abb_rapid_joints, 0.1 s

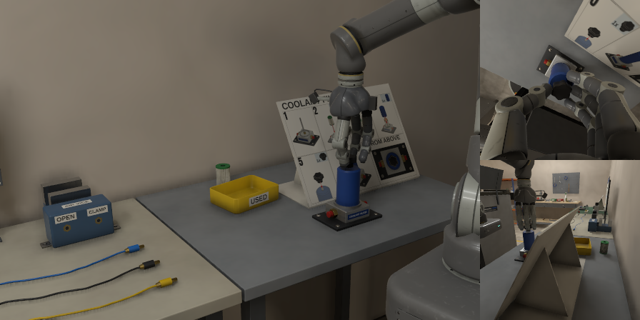R joints 72 22 60 105 -43 77 46, 513 -192 169, 0 -1 -100, 30 -95 1, 34, tips 0 -27 175, 30 20 176, 0 30 179, -30 20 176. Torso joints 717. Camera -318 885 607, 72 -62 -31, -66 -75 -3
MoveAbsJ [72.1,21.7,59.9,104.6,-42.7,77.3,45.5], vmax, fine, tool0;
g_MoveTo 34.0;
Set_thumb [0.0,-26.8,175.2];
Set_index [30.3,20.1,176.3];
Set_middle [0.0,30.5,178.5];
Set_ring [-30.3,20.3,176.3];
Set_torso [716.7];

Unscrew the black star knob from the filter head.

MoveAbsJ [75.3,23.8,64.3,104.6,-45.7,78.1,21.7], vmax, fine, tool0;
g_MoveTo 18.9;
Set_thumb [0.0,-15.0,171.8];
Set_index [30.3,18.5,176.7];
Set_middle [0.0,17.8,175.5];
Set_ring [-30.3,18.8,176.8];
